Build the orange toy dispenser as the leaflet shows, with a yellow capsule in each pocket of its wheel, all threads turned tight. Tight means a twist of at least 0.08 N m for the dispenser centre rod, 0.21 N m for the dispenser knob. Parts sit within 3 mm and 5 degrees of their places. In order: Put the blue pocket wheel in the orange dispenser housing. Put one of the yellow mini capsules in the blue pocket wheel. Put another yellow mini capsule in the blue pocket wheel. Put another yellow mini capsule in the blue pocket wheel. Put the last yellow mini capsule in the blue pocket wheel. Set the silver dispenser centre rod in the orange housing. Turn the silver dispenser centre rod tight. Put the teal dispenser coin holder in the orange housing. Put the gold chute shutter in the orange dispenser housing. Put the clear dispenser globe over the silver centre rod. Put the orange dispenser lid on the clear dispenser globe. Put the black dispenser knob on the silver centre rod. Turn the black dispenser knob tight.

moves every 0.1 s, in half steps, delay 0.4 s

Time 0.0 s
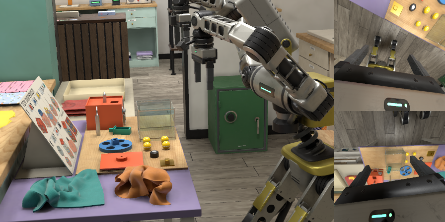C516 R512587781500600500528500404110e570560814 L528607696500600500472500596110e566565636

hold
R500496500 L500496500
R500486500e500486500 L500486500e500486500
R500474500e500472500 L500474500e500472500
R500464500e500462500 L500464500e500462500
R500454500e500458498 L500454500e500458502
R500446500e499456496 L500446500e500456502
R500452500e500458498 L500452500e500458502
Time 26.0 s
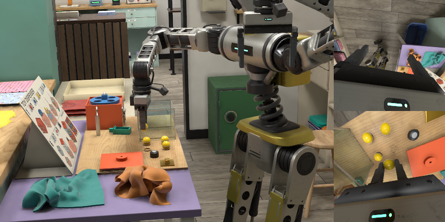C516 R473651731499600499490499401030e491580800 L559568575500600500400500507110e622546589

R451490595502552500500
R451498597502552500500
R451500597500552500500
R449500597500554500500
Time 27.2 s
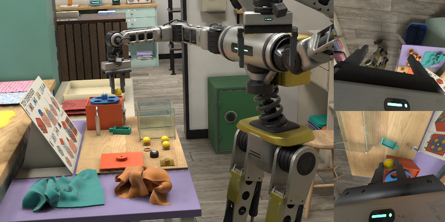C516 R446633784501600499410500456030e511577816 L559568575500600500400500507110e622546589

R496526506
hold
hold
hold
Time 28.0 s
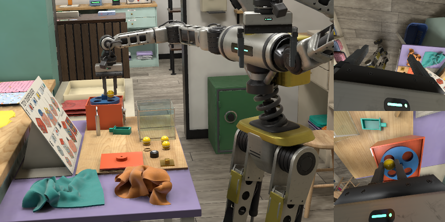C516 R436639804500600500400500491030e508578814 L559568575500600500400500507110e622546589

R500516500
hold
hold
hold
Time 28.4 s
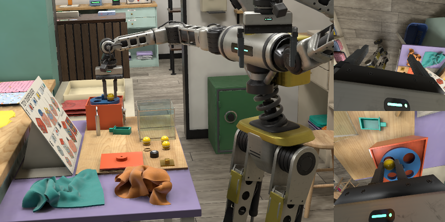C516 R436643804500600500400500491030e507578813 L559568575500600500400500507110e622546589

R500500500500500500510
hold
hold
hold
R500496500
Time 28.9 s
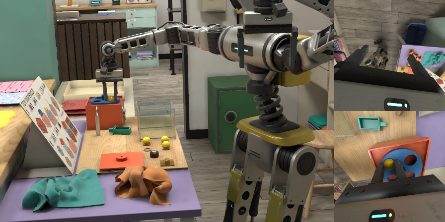C516 R436645804500600500400500491030e507578813 L559568575500600500400500507110e622546589

R500478500
R502460496
R512452478502500500500
R524454458506502500500
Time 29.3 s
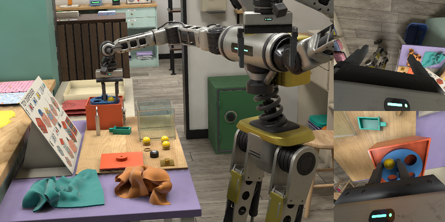C516 R436645804500600500400500491040e507578813 L559568575500600500400500507110e622546589

R539472436508502500500
R549492417510502500500
R555502411510504498500
R555502409510504500505
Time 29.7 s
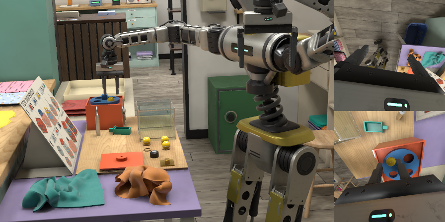C516 R438637801499600501400499491040e508578814 L559568575500600500400500507110e622546589

R555502407510502500500
R555504407510502498500
R555502409510504498500
R555502409510504500500
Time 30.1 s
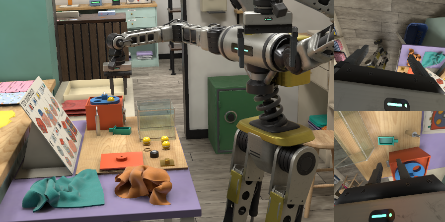C516 R447635785499600508400500493040e511577816 L559568575500600500400500507110e622546589

R555504409510504500500
R553508411508502500500e441502451
R545528422508502500500e445506447
R537550440506502500500e455514451
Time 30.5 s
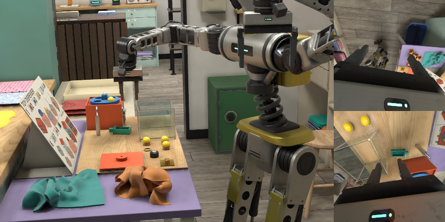C516 R461635763499599517400500496045e505578812 L559568575500600500400500507110e622546589

R526578460504502498500e466522460
R516592474
R510580484
R506556490500500500500
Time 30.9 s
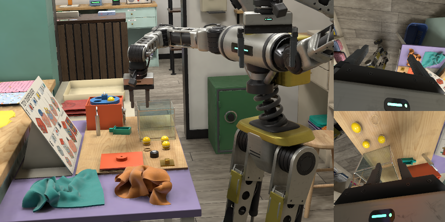C516 R471639744499597524400499497045e493579802 L559568574500600500400500507110e622546589

R502528494
hold
hold
hold
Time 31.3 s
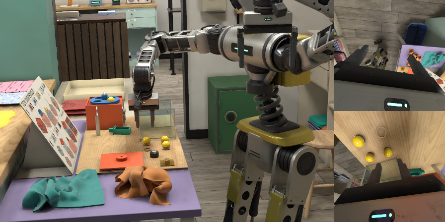C516 R475657739500597526400500498045e487585794 L559568575500600500400500507110e622546589

R500512502
R500528504
R502540506
R500544504
R500540504
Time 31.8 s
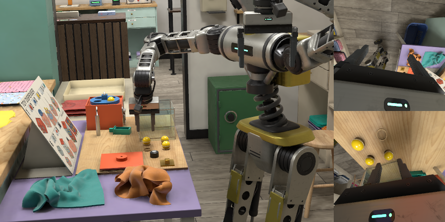C516 R475659739500597526400500498045e487586793 L559568575500600500400500507110e622546589

R500530504
R502516502
hold
hold
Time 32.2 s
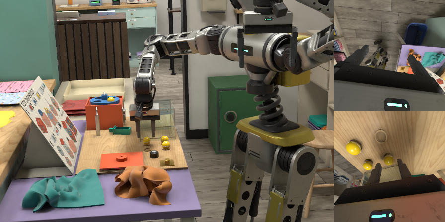C516 R475665740500597526400500498045e486589792 L559568575500600500400500507110e622546589

R498500500500500500482
hold
R500500500
hold
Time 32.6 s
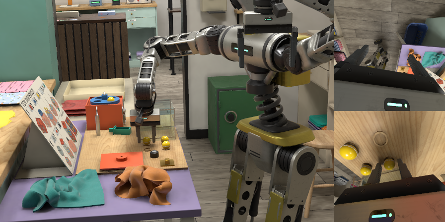C516 R475671740500597526400500498045e486590792 L559568575500600500400500507110e622546589

hold
R500500500500500500496
hold
hold
R500480500
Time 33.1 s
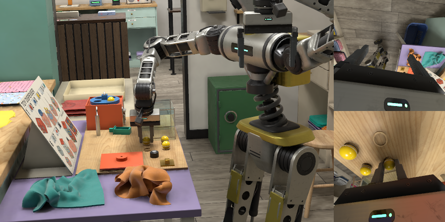C516 R475671740500597526400500498030e486590792 L559568575500600500400500507110e622546589

R500454500
R500428502
R498408502500502500500
R496398504
R494398506500504502500
R490406514500510502500
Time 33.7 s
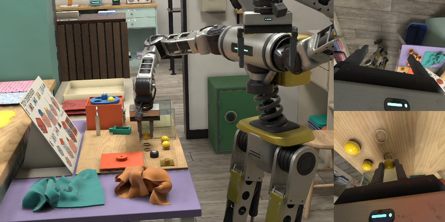C516 R475664740500597526400500498030e487589793 L559568575500600500400500507110e622546589

R480420526498518504500
R459450548496532506500
R443478567494544508500
R435494577492552510500
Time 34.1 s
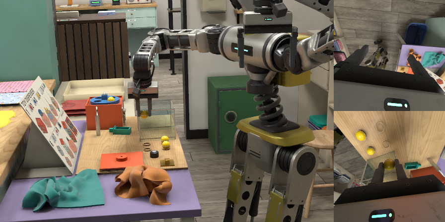C516 R474642741499597525400498501030e489582798 L559568575500600500400500507110e622546589

R433498579490554512500
R431500579490552512500
R431500579492552510500
R433500579492554508500
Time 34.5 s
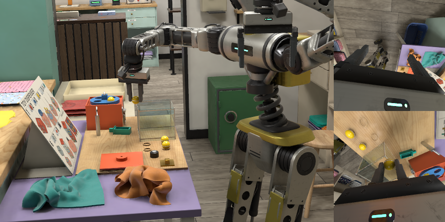C516 R466633751500598522403495523030e496579805 L559568575500600500400500507110e622546589

R433500579492554508500
R433500579492554506500
R433500577490554506500
R431500577492554506500
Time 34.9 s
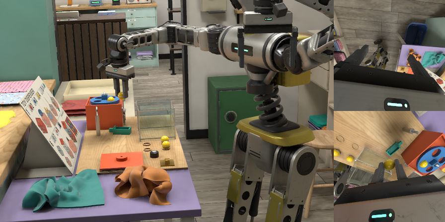C516 R451633768500599514420492560030e503578811 L559568575500600500400500507110e622546589

R433500575492552504500e470498478
R439508569492548502500e466496472 Le502498500
R447516557494540502500
R466528536498526502500
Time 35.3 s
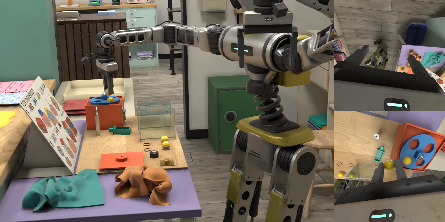C516 R435633788500600506457495590030e503578811 L559568575500600500400500507110e622546589

R486536514500512502500
R496526502
hold
hold
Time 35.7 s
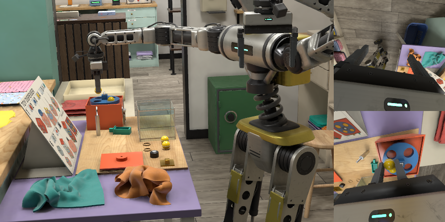C516 R423635802500600500489500599030e496578805 L559568575500600500400500507110e622546589

hold
R500512500
R498524500
R498528500
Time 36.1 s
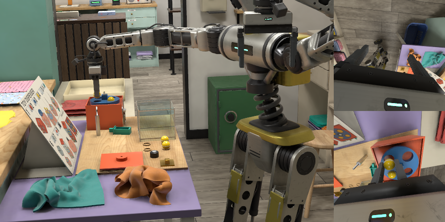C516 R422639803500600500492500600030e494579803 L559568575500600500400500507110e622546589

R500524500
R500514500
hold
hold
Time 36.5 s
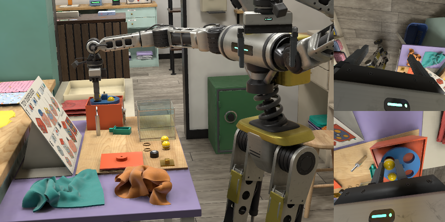C516 R422642803500600500492500600030e494580803 L559568575500600500400500507110e622546589

R500500500
R500500500500500498510
hold
hold
hold
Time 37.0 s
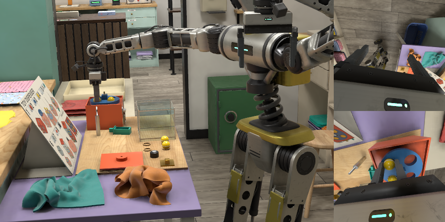C516 R422645803500600500491500600030e494581802 L559568575500600500400500507110e622546589

R500496500
R500480500
R504462496
R516452482500498500500
R530454468500496498500
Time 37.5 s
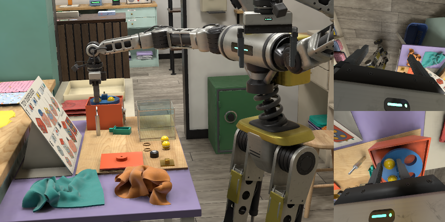C516 R422645803500600500491500600040e493581802 L559568575500600500400500507110e622546589

R549470447502496494500
R565490429502496492500
R573500423502494492500
R573502421500494492500
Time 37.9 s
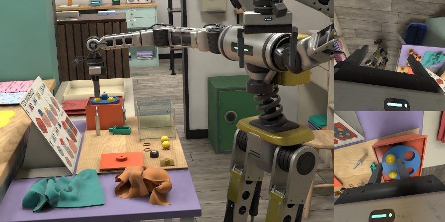C516 R423640802500600500491500600040e495579804 L559568575500600500400500507110e622546589

R573504421500494490500
R573504421500496490505
R573502419500496490500
R575502419500494490500
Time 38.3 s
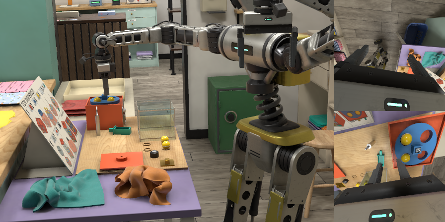C516 R436634788504600502487498599040e502578810 L559568575500600500400500507110e622546589

R575504419500494490500
R573504421500494492500
R571502421502494492500
R573502421502494490500
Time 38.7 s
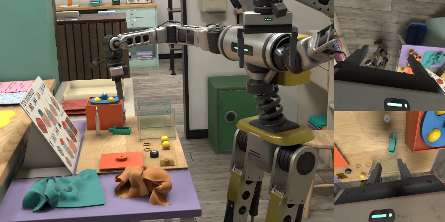C516 R452635770510599503483498599045e504577811 L559568575500600500400500507110e622546589

R571506421500494490500e464500470 Le500500502
R569516423500496492500
R561540435500496494500
R553568445500496492500
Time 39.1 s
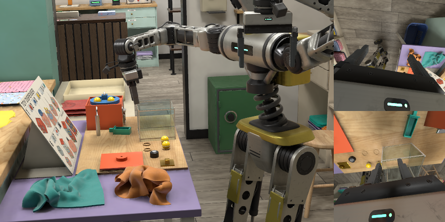C516 R468635753516599505479498598045e501578809 L559568575500600500400500507110e622546589

R543580450
R538580456498498496500
R530564466498498496500
R522544476
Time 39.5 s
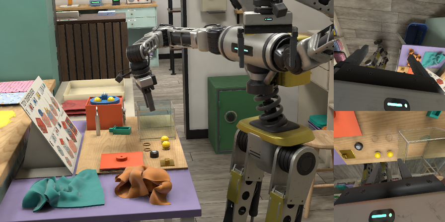C516 R482640737521598507475498597045e493580801 L559568574500600500400500507110e622546589

R510522488
R504508498500498500500
hold
hold
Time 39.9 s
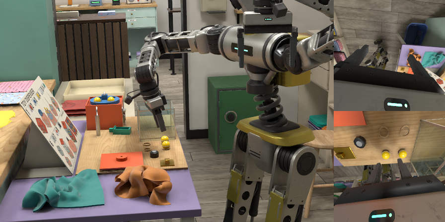C516 R491656727525597507473500596045e486586793 L559568575500600500400500507110e622546589

R500512500
R504526500
R506538500
R506544500
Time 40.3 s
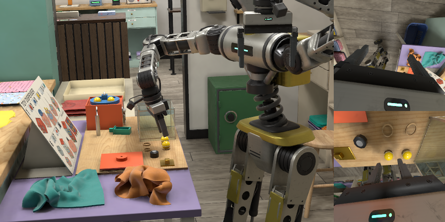C516 R492659726525597508472500596045e485588791 L559568575500600500400500507110e622546589

R504540500e496508492
R504530502
R502516500
hold
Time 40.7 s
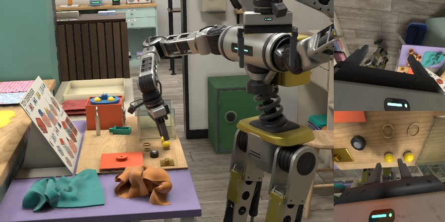C516 R493664726525597508472500596045e485590790 L559568575500600500400500507110e622546589

hold
R498498502500502500482
hold
R500500500
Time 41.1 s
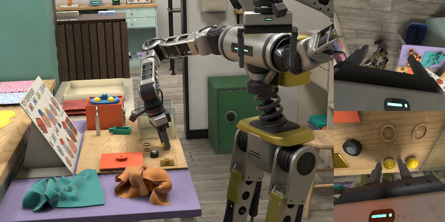C516 R494671726525597508472500596045e485592789 L559568575500600500400500507110e622546589

hold
hold
R500500500500498500496
hold
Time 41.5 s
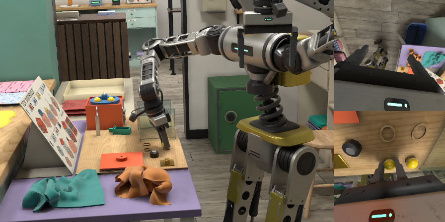C516 R494671726525597507473500596030e485592789 L559568575500600500400500507110e622546589

R500500500500500500500
hold
R500496500
R498480502
R496458506500504500500
R490432516502510502500
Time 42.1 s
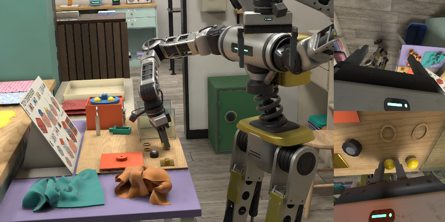C516 R494671726525597507472500596030e485592789 L559568575500600500400500507110e622546589

R482414528504516504500
R476408538504522504500
R473408546506524504500
R469412550506528504500
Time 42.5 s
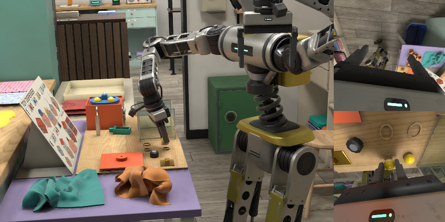C516 R494666727525597507473500596030e486590791 L559568575500600500400500507110e622546589

R465418554506530504500
R457440568508538506500
R449464579508546508500
R443484587508550510500
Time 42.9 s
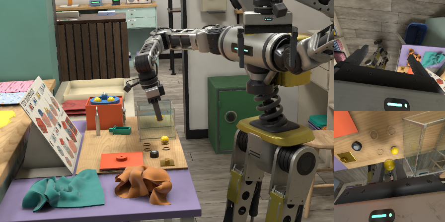C516 R488644736522597506491496600030e492582801 L559568575500600500400500507110e622546589

R441496591508552510500
R443500591508552510500
R443500591508552510500
R441500589506552510500
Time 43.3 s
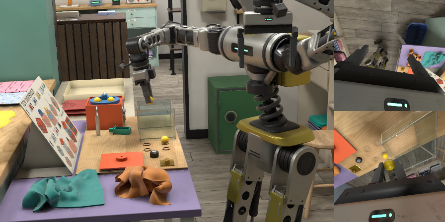C516 R478633751519598504522492597030e502578810 L559568575500600500400500507110e622546589

R441500589504552510500
R443500589504552508500
R443500591504552508500
R441500589504552510500e500504502
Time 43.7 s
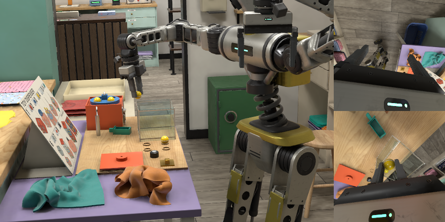C516 R465633771513599503559490580030e512577816 L559568575500600500400500507110e622546589

R441500589504552510500e492506498
R441498589502552508500e484504494
R443500587500552508500
R449508577500546508500
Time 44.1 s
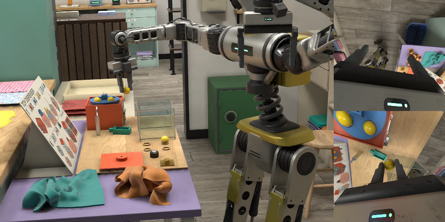C516 R454633789509600501583492555030e515576818 L559568575500600500400500507110e622546589

R457518566500538506500
R472530540502524504500
R486538516502510502500
R496526502
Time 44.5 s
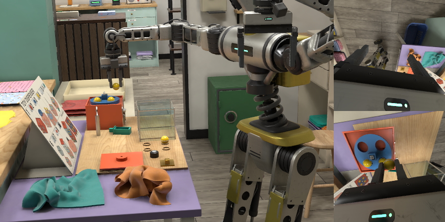C516 R441633811502600499599498513030e512577816 L559568575500600500400500507110e622546589

hold
hold
hold
R500512500
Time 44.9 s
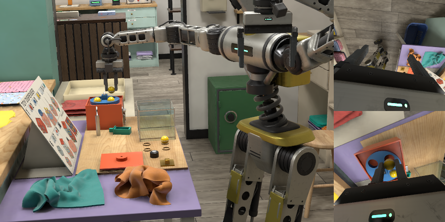C516 R436638818500600500600500498030e508578814 L559568575500600500400500507110e622546589

R500524500
R500528500
R500524498
R500516500
hold
